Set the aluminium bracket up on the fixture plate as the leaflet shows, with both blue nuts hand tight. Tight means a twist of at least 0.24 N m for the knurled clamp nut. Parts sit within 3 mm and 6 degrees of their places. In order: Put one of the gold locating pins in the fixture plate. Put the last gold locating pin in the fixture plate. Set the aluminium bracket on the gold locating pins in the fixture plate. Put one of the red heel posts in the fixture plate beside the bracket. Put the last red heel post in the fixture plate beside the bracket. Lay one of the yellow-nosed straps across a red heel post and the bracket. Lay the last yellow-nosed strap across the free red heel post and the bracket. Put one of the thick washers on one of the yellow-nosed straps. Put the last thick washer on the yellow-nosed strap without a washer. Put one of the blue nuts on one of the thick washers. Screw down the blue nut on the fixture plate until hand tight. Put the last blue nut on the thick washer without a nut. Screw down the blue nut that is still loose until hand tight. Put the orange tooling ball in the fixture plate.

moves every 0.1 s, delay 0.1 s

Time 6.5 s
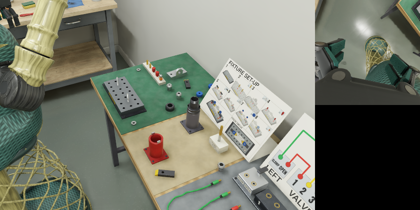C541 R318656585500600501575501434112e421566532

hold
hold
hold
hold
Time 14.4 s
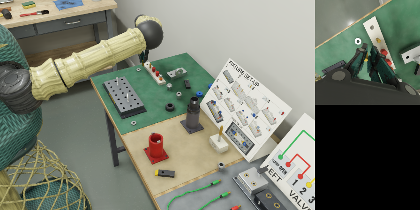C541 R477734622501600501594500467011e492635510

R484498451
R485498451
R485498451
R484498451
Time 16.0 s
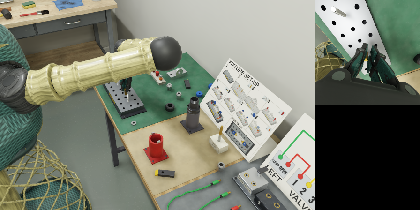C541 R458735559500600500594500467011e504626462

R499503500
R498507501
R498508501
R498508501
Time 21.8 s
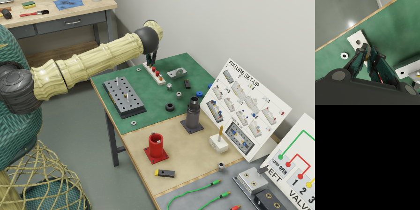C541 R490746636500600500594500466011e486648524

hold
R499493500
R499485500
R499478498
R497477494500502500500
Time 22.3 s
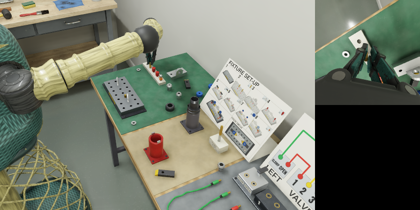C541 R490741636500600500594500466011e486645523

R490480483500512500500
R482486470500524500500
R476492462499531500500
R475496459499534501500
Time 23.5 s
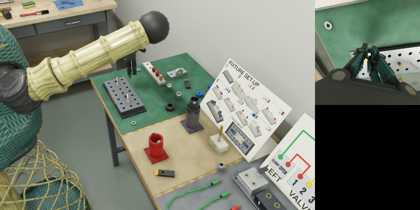C541 R461734589500600501488501401011e495616491

R475504460499534500500
R477505464499531501500
R484507474500522501500
R491510484499512500500
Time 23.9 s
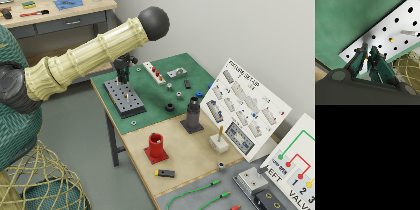C541 R452735575500600500449500414011e495612486

R496507494499505500500
hold
hold
hold
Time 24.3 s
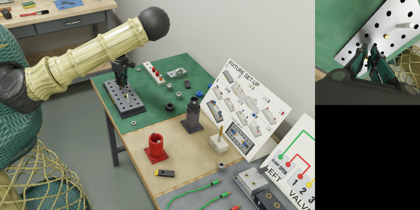C541 R450738573500600500443500418011e495611485

R499501500
R498503500
R498506500
R499507500
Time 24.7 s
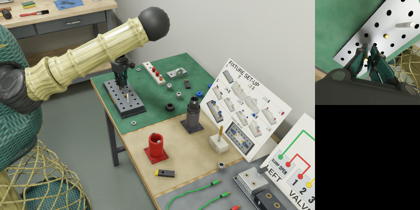C541 R450739572500600500443500418011e495612486

R500505500
hold
hold
hold
R499505500
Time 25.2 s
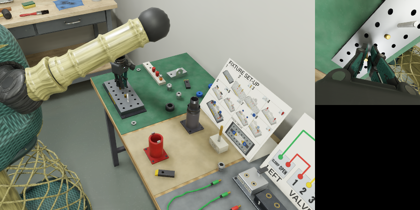C541 R450741573500600500443500418011e495613487

R499510500
R499511500
R499509500
R499507500
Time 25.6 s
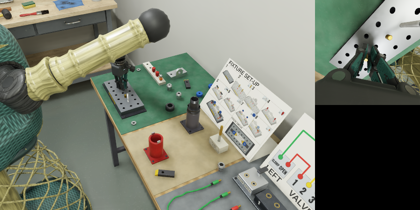C541 R450744573500600500443500418011e495615489

R499505500500500500514
R499502500500500500513
hold
R500500500
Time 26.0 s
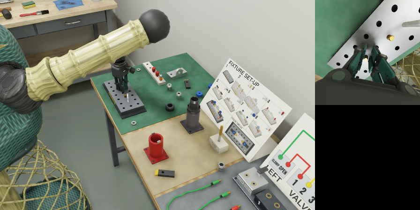C541 R450746573500600500443500418024e495616489

hold
hold
R501489501
R504478503500502500540
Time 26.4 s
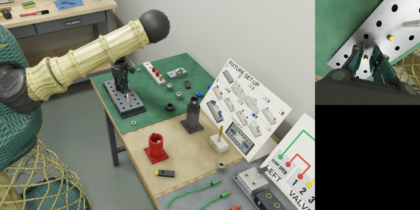C541 R450745573500600500443500418024e495615489

R516476510500511500540
R530481517500520500540
R539488523500527500529
R542494526500531500500
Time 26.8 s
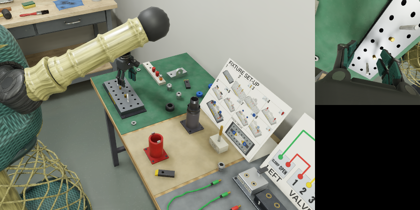C541 R462736579500600500423500436077e495612486

R543496526500533499500
R543496525500533499500
R543496525500532499500
R543497526500532499500
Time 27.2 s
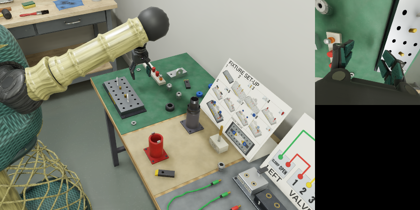C541 R481734590499600500402499480078e494614490

R543497526500532499500
R543498526500532499500
R543499526500532499500
R543500526501533499500
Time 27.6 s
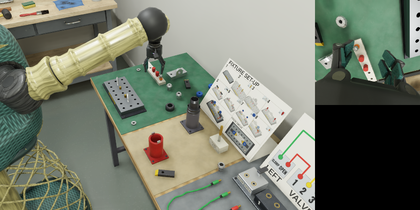C541 R500733602499600499404499529078e493618498

R544502526500533498500
R543504526500532498500
R541505525500531499500
R539505523501529499500
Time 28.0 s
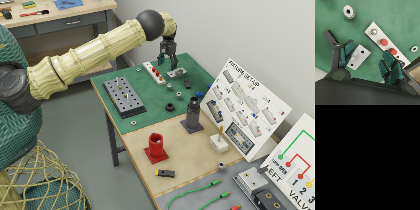C541 R517734611499600499426500567078e491623506

R530505518501523498500
R520504513500516498500
R510501507500508499500
hold
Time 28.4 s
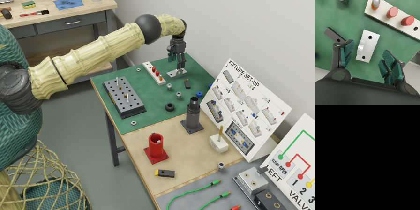C541 R529736618499600499450500587078e488631515

hold
hold
R500509500
R501517500
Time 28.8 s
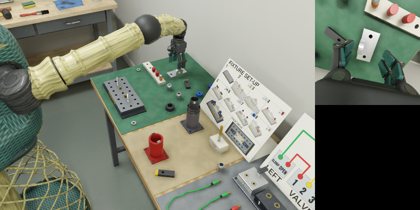C541 R529737618500600500450500587078e488633516

R501521500
R501520500
R499519500
R499518500
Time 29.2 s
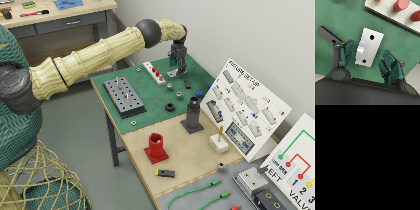C541 R530746618500600500450500587078e488638518

R499518500
R500516500
R499510500
hold
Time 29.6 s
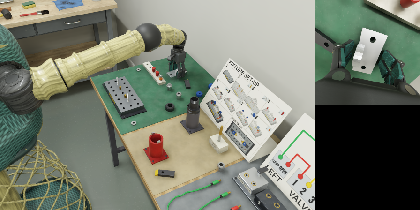C541 R529753618500600500450500587078e488643519

hold
R500499500500500500460
R500500500500500500460
R500500500500500500460
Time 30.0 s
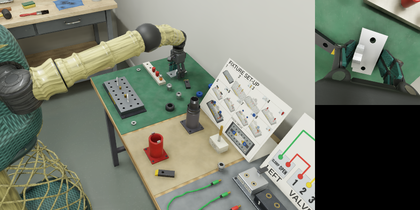C541 R529753618500600500450500587056e488643519

R500499500500500500460
R500499500500500500490
R500499500500500500490
R500499500500500500490
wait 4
R499487500
R497473498500499500500
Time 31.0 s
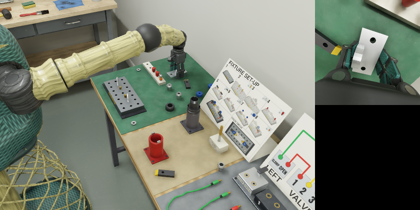C541 R529753618500600500450500587056e488642518

R488461492500494500500e502466487
R476458485500487500500
R467463478500481500500
R461473473500477500500
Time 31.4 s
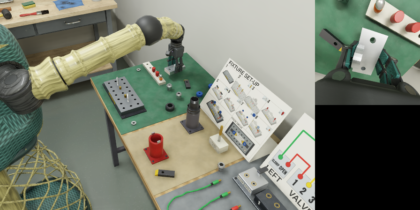C541 R523737614501600500439500579056e490625509

R457483470499475501500
R455489469499474501500
R455493470499475501500
R454495469499475501500
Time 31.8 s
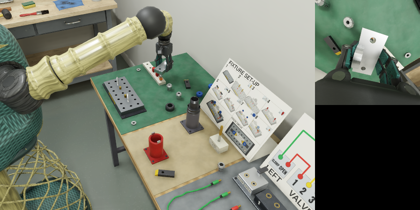C541 R504731601501600501414501551056e492614496

R454496469499475501500
R454496469499475501500
R454496469499475501500e501487480
R453496469500475501500e500488482
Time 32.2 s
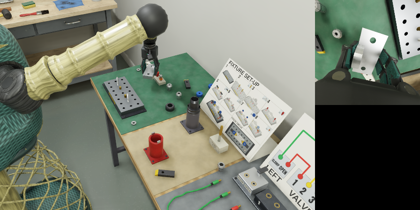C541 R487730590501600500402501521056e493610488

R453496469500475501500e500490483
R454496469499475501500
R455498469499475501500
R457501471499476501500
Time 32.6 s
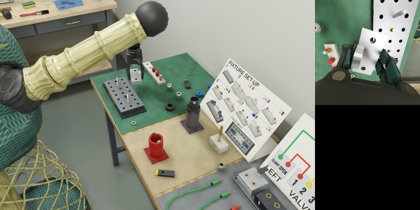C541 R465729575501600501402501478056e493604479

R466511477499483501500
R477520485499491501500
R488523492500496501500
R495520497500498500500
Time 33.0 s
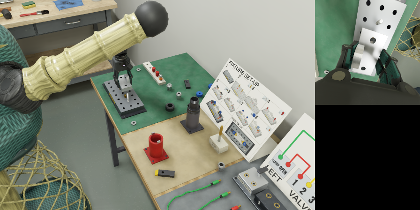C541 R452735566500600500409500458056e494606481

R499510499
hold
R499498500
hold
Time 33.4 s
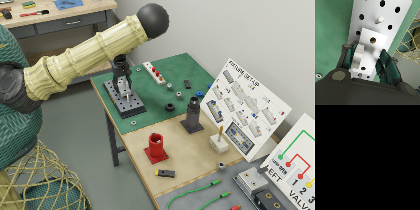C541 R452740566500600500410500457056e494607482

hold
R499500500
R499502500
R500505500
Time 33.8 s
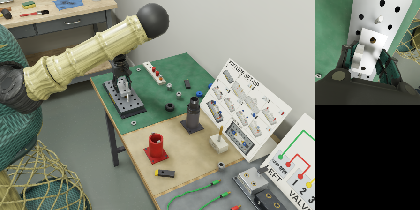C541 R451740566500600500410500457056e494607483

R500507500
hold
R499500500
hold
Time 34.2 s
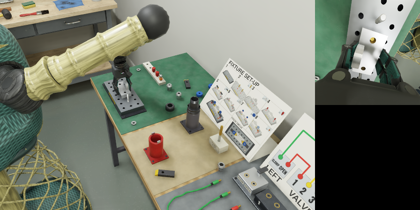C541 R451743566500600500410500457056e494609484

hold
hold
R500504500
R500508500
